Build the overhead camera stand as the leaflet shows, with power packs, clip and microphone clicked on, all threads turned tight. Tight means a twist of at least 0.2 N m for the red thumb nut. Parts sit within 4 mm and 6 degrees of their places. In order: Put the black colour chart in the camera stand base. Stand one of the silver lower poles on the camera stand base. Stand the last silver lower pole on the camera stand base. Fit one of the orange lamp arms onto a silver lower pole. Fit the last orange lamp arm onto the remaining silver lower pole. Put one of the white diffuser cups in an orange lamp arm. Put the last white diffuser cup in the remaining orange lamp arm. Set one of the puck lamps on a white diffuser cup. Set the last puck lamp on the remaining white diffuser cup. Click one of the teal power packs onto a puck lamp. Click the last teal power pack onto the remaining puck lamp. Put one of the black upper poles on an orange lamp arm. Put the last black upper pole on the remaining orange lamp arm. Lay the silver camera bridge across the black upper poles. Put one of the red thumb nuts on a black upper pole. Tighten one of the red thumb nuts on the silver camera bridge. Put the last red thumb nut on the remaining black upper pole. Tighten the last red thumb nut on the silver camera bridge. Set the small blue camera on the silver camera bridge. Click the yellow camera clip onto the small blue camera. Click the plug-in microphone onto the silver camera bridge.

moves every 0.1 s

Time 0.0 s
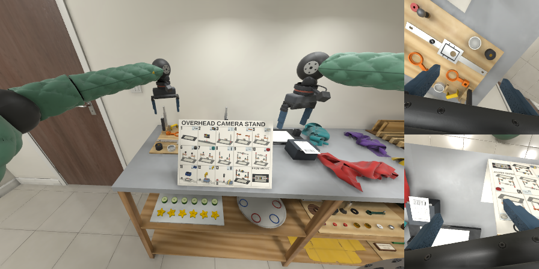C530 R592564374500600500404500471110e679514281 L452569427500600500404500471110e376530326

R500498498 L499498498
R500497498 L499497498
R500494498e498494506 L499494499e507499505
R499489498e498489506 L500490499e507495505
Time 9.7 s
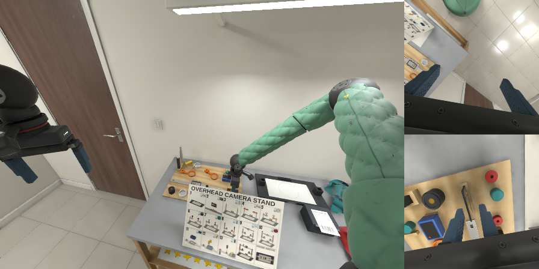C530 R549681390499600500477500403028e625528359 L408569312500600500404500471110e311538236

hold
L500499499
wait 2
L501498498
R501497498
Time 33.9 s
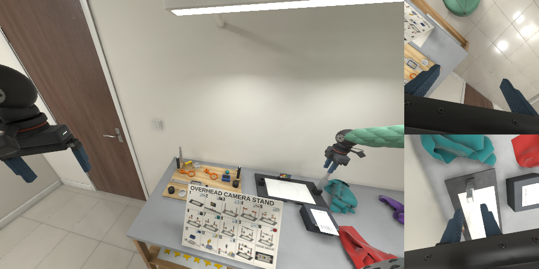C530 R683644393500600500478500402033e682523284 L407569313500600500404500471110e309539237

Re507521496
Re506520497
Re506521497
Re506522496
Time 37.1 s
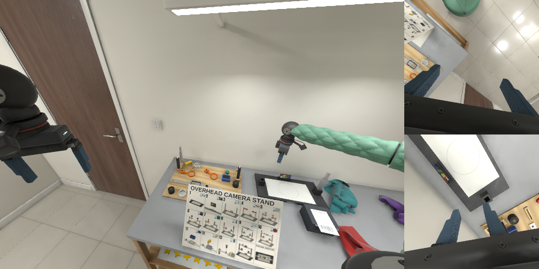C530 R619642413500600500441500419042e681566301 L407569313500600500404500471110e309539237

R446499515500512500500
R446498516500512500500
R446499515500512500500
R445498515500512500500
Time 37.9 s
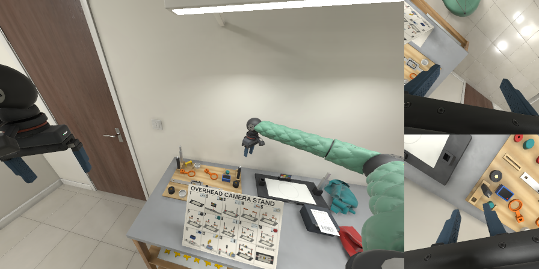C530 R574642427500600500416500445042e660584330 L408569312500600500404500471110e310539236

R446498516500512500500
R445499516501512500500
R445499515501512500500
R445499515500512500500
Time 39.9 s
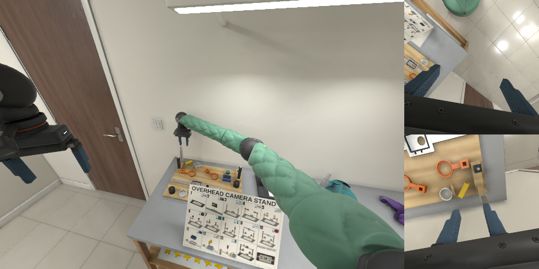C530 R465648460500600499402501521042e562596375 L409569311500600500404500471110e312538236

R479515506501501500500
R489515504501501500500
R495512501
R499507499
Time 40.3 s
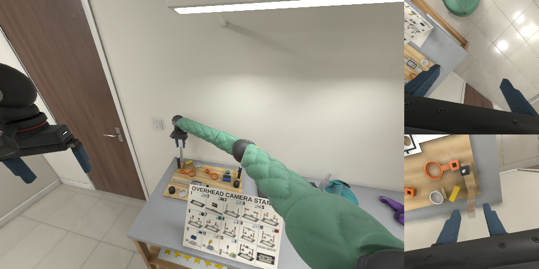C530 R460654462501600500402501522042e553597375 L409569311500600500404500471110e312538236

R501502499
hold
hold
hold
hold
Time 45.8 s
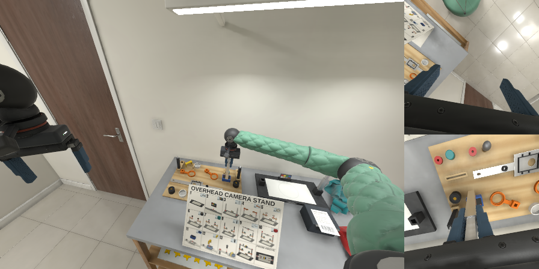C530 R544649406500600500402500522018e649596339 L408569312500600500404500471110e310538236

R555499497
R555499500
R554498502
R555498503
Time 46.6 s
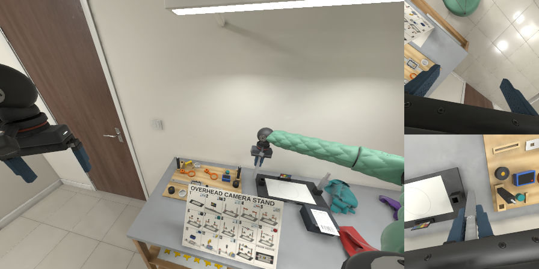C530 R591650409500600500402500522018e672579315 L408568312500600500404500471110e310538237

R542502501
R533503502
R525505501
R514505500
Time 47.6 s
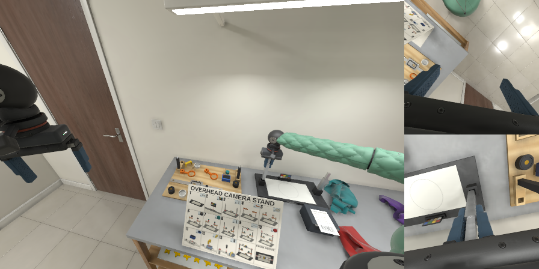C530 R605654410500600500402500522018e676575308 L408569312500600500404500471110e310539237

hold
hold
R497498498
hold
hold
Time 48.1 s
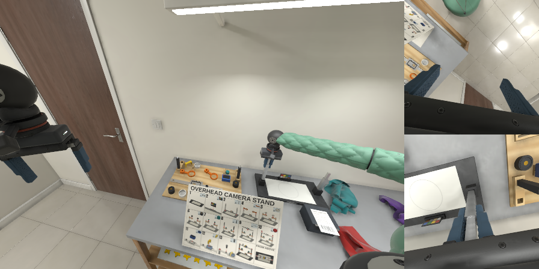C530 R604654410500600500402500522018e676575308 L408569312500600500404500471110e310539237

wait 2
R499499499
R499500500
R499501500
R499501499
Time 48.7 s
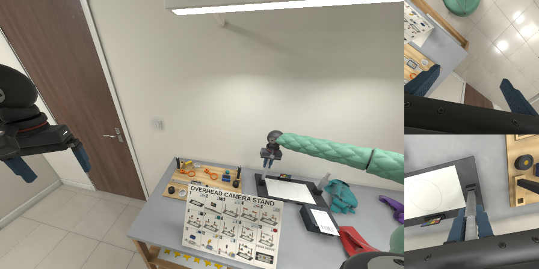C530 R604655410500600500402500522018e676576308 L408568313500600500404500471110e310539237

hold
R499500498
R500500499
R500500499
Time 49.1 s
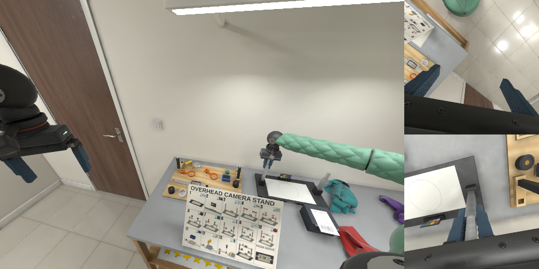C530 R604656410500600500402500522018e676576309 L408568312500600500404500471110e310539237

R499501499
R499502498
R499503499
R500503499500500501500
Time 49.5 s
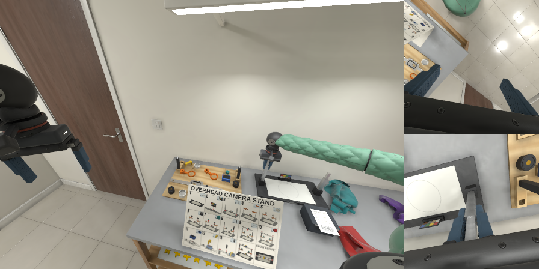C530 R604658410500600499402500522018e676576309 L408568313500600500404500471110e310539237

R500503499
R499503498
R499504498
R499504499e496503507
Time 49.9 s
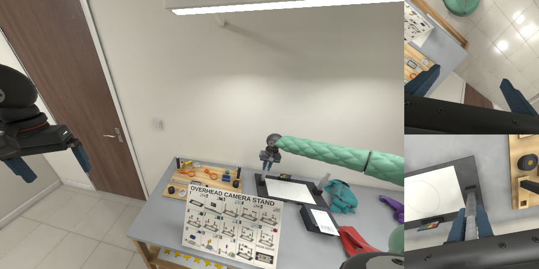C530 R604660410500600500402500522018e676577309 L408568312500600500404500471110e310539237

R499504499
R499503499
R499504499
R499503499
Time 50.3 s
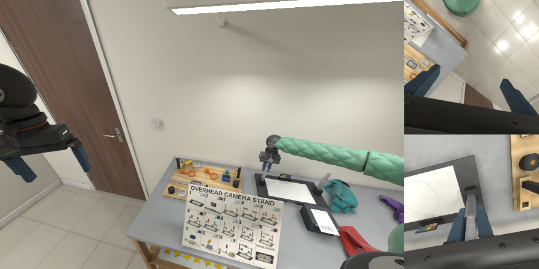C530 R604663410500600499402500522018e675577310 L408568313500600500404500471110e310538237

R499503498
R499504498
R499504499
R499504499
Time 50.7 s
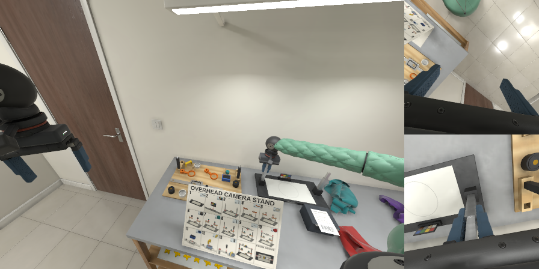C530 R604665410500600499402500522018e675577310 L408568313500600500404500471110e310538237

R499504499
R499504498
R499502498
R499500499
R499498499
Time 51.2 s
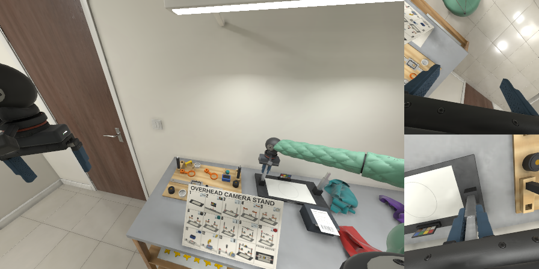C530 R604667410500600499402500522018e675578310 L408568313500600500404500471110e310538237

hold
hold
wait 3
R499498499500500500515
hold
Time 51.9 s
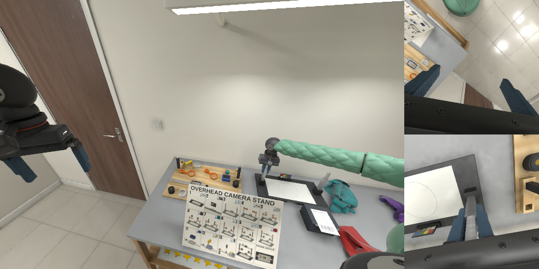C530 R604667410500600499402500522024e675578310 L408568313500600500404500471110e310538237

hold
hold
R500496498
R500490498
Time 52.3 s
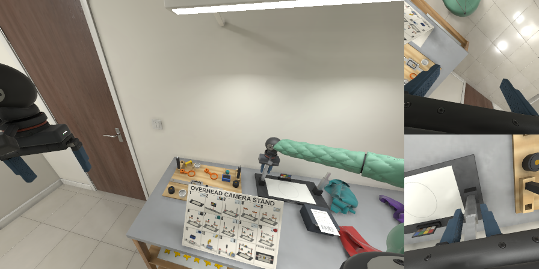C530 R604666410500600499402500522033e675578310 L408568312500600500404500471110e310538237

R500481498
R499469499
R499459499
R499458499
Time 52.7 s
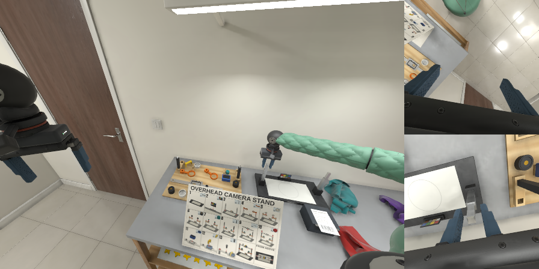C530 R604653410500600499402500522033e676575309 L408568312500600500404500471110e310538237

R497466499
R490475501
R480484503500498500520
R465493506501495501500
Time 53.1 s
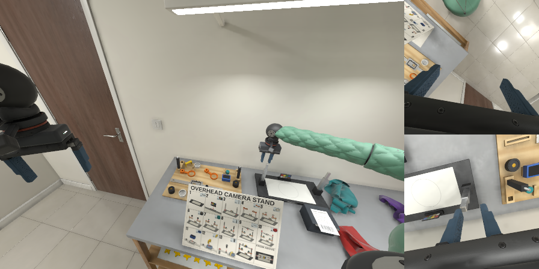C530 R598644412499600499402499520034e675574310 L408568313500600500404500471110e310538237

R453498508501492502500
R449502509501489503500
R450504509501487504500e475520532
R452505508502485504500
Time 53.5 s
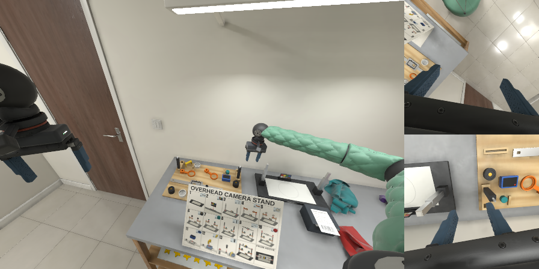C530 R578646416495600500400495503053e668582321 L408568312500600500404500471110e310538237

R454505508502485504500
R456506507502485504500
R456507507503485504500
R455508508503484504500
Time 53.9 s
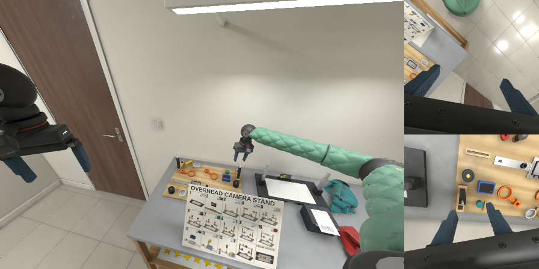C530 R561649419490599502402490484053e659589330 L408568312500600500404500471110e310538237

R454508508503484504500
R455507508504485504500
R455507507504485503500e470515524
R456506507504485503500
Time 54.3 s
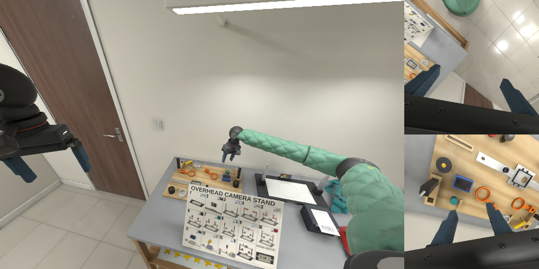C530 R540654423483599503410486458053e648596339 L408568312500600500404500471110e310538236

R456506508504486504500
R456507508504486504500
R455507508505485503500
R456507508505485503500
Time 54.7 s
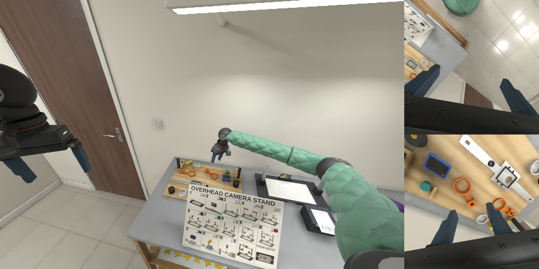C530 R521657427478597505422485439053e637602347 L408568312500600500404500471110e310538236

R455507508505485504500
R456507508505485504500e464512519
R456507508505485503500e464509519
R456507508506486503500
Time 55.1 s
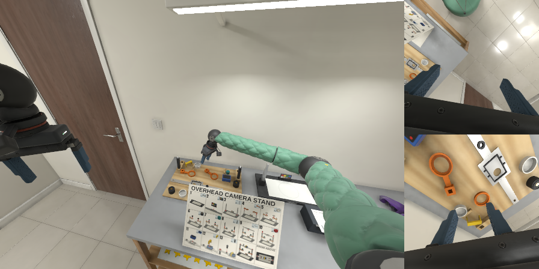C530 R503661431472596505438486423053e624606354 L408568312500600500404500471110e311538236

R455508507506486503500
R456509508506485503500
R458510508506486503500
R459513508507486504500
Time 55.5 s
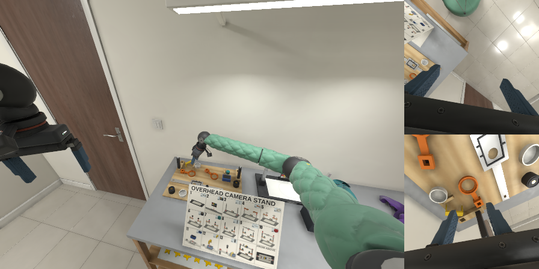C530 R484665435467594507456491411053e610611359 L408568312500600500404500471110e311538236

R460516507507486504500
R462520507507487503500
R466522506506489502500
R472525505504492502500e466511505
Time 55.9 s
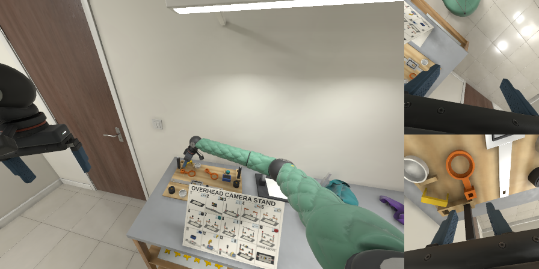C530 R468675438462592508474498404053e597616362 L408568312500600500404500471110e311538236

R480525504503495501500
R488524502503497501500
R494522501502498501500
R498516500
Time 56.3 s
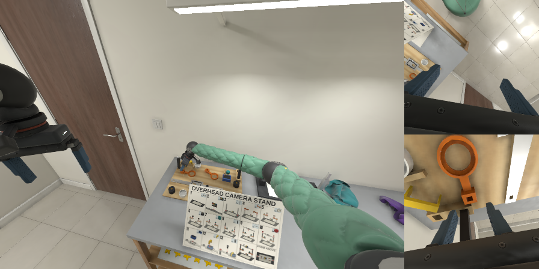C530 R463685439460591509478500402053e590621362 L408568312500600500404500471110e311538236

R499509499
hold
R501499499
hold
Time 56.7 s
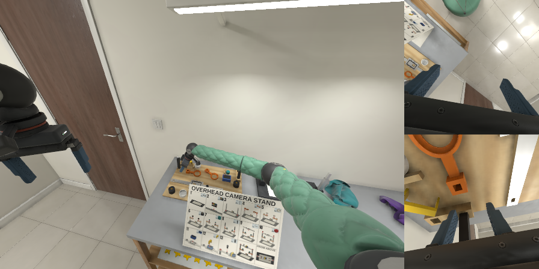C530 R463687439460591509478500402053e589622361 L408568312500600500404500471110e311538236

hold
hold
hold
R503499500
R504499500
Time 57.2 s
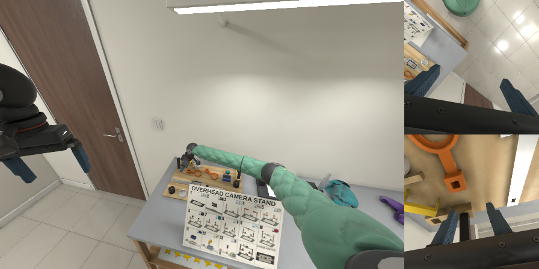C530 R463687439460591509478500402053e589622361 L408568312500600500404500471110e311538236

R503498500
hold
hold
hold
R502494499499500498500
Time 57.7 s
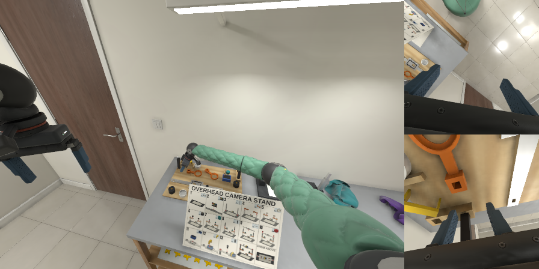C530 R463687439460591509478500402053e589622361 L408568312500600500404500471110e311538236

R504489499499500495500
R509486500498499490500
R514489499497499486500
R519495500497499483500
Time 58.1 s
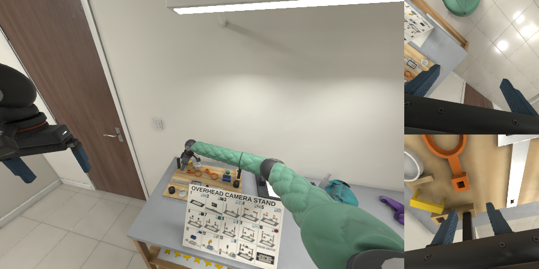C530 R467683439472596506479500402053e587617364 L408568312500600500404500471110e311538236

R521502500496500483500
R520508500496500483500
R517511500497499485500
R511509500498499490500
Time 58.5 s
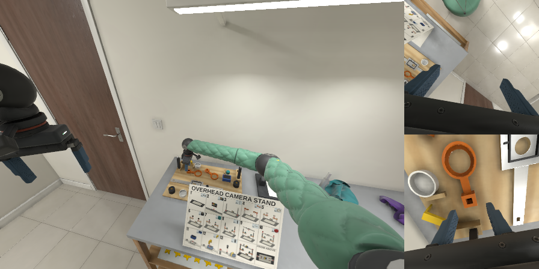C530 R474686440495600501479500402053e581613368 L408568312500600500404500471110e311538236

R506506499499500495500
R503503499
hold
hold
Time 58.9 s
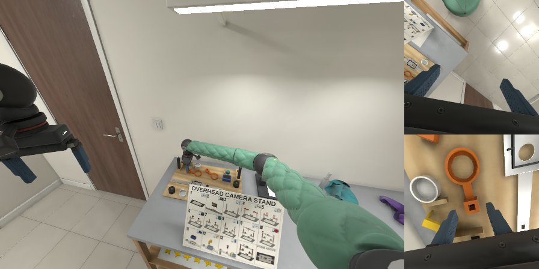C530 R475688440500600500479500402053e580613368 L409568312500600500404500471110e311538236

hold
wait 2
R501503499
R501509499e488503501
R501514498
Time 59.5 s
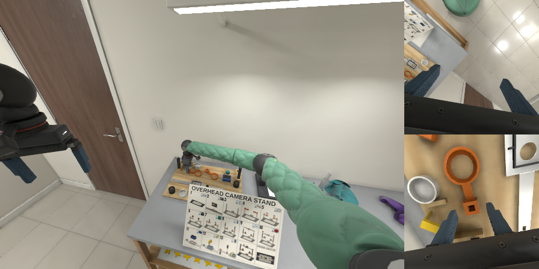C530 R475690440500600500479500402053e579613368 L408568312500600500404500471110e311538236

R501515499500500499500
R501512499
R501508499500500500500
R501503499
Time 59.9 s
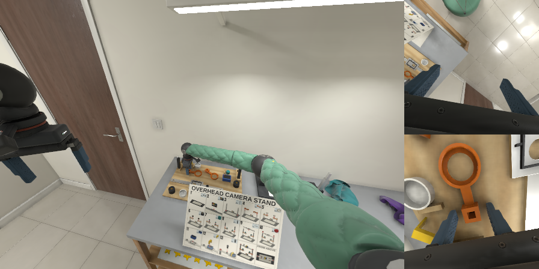C530 R475696439501600500479500402053e577615367 L408568312500600500404500471110e311538236

R501501499
hold
R501499499500500500460
R501499499500500500460
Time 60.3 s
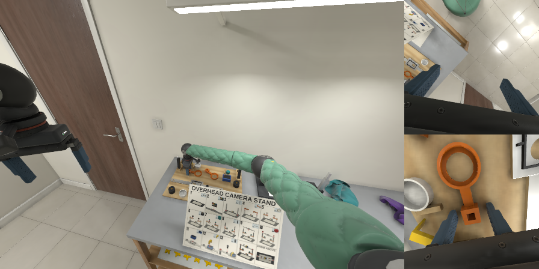C530 R475697439500600500479500402053e577615367 L408568312500600500404500471110e311538236

R501498499500500500460
R501498500500500500460
R501498500500500500472
hold
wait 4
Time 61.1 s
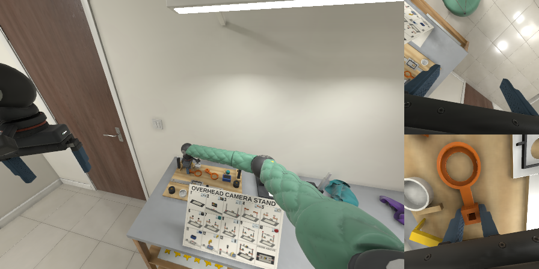C530 R475697440501600500479500402027e577615367 L408568312500600500404500471110e311538236

R502493499
R504486497
R513480492500501501500
R523479486500502501500
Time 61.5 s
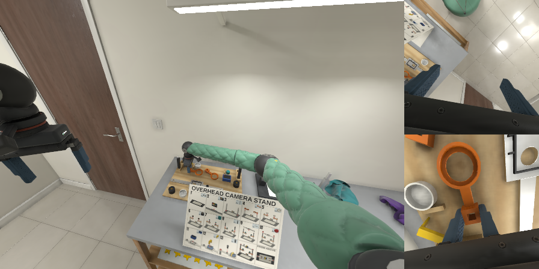C530 R479691437500600500478500402027e581614367 L409568312500600500404500471110e312538236

R537479480500506500500
R544480474499510500500e542494492
R546483473499514500500
R545485473499517500500
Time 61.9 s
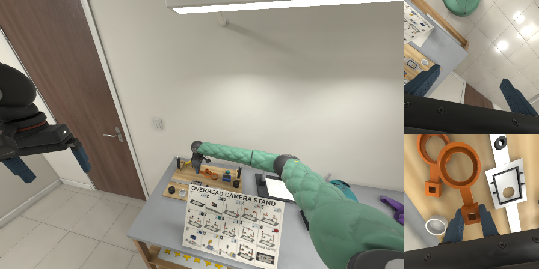C530 R495683427500600500463500407027e601611363 L408568312500600500404500471110e311538236

R542488475499519500500
R539490477499519500500
R537490478500519500500
R537490478500520500500
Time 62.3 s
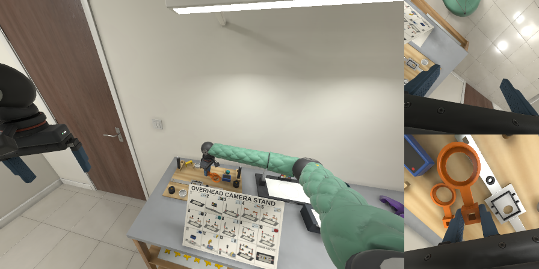C530 R512679418500600500439500421027e619609355 L408568312500600500404500471110e311538236

R537490478500520500500e531494484
R537490479499520500500e530492484
R538491479499519500500
R539490479499520500500
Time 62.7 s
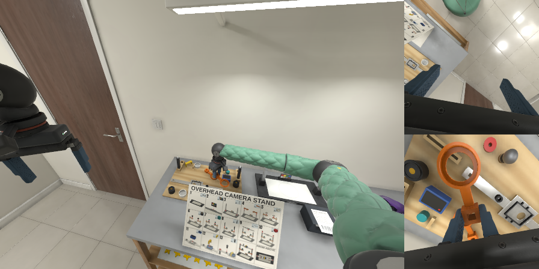C530 R527676409500600500419500442027e634606347 L408568312500600500404500471110e311538236

R538490480500519500500
R538490482500519500500
R539490482500520500500
R539490483499520500500
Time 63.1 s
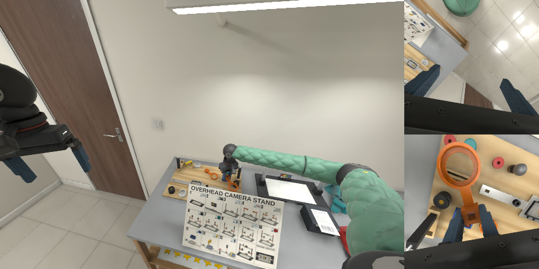C530 R543672402500600500405500468027e648601337 L408568312500600500404500471110e310538237

R539489484499520500500
R540490484500519500500
R540489485500519500500
R540490485500520500500
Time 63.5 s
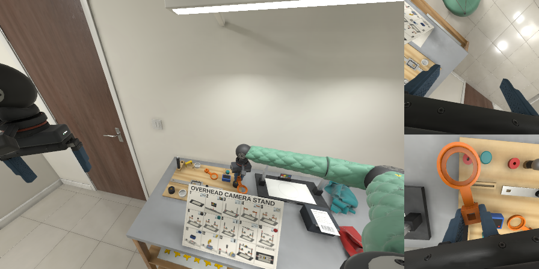C530 R560668396499600500400499496027e661594326 L408568312500600500404500471110e310538237

R541489487500520500500e522479478
R540489488499519500500e520479479
R540489489499519500500e519480478
R540490489500520500500e517480478
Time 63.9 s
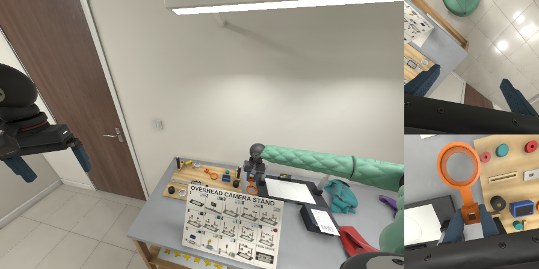C530 R577664392499600500403499525027e671583315 L408568313500600500404500471110e310538237

R540489490500520500500e516479478
R540489491500519500500e514479479
R541489492500519500500e514478478
R541489493500520499500
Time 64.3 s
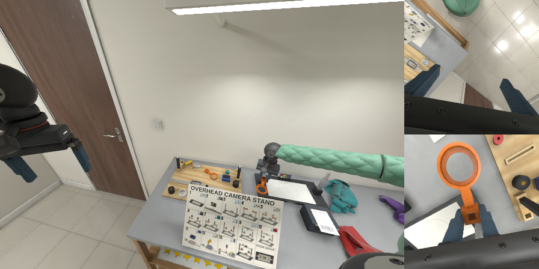C530 R594661389499600500414499551027e679572303 L408568313500600500404500471110e310538237

R540489494500520499500
R542489495500520500500
R541489496500519500500
R541489497500519500500
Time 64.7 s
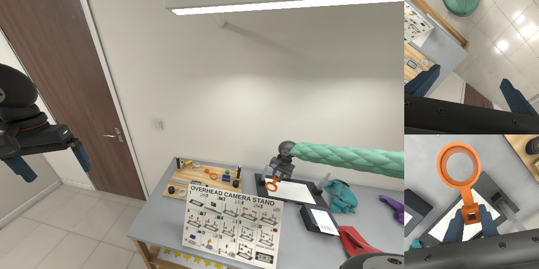C530 R612657387500600500433500574027e684562293 L408568313500600500404500471110e310539237

R541489497500519500500
R540489498500519500500
R542489499500520500500
R541489499500520500500
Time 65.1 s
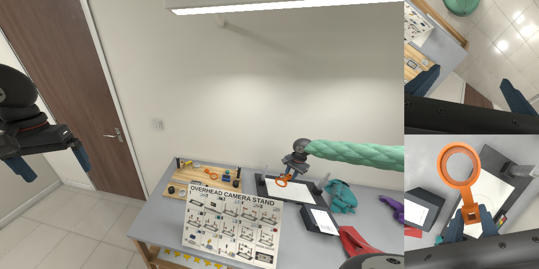C530 R629653387499600500456500590027e687553285 L407568313500600500404500471110e310539237

R542489501500520499500
R541489501500519499500e502494491
R541490502500519500500e502496491
R542489502501520500500
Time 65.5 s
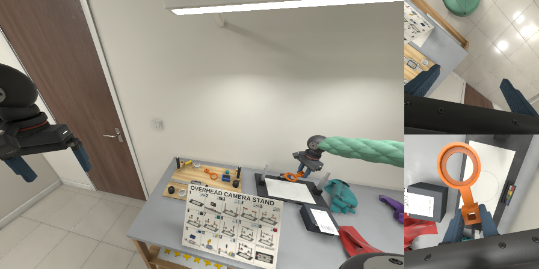C530 R646649389499600500483500599027e688547278 L407568313500600500404500471110e309538237

R543490502500520499500
R546489502500519499500
R548489503500517500500
R551488503500516500500
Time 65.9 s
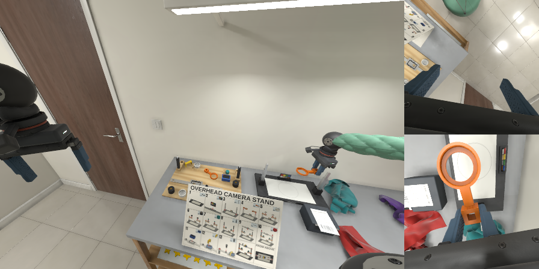C530 R667645390499600500510500599027e688543275 L407568313500600500404500471110e309539237

R549490503500512500500
R545492502501508499500
R536496501501505499500
R528499501
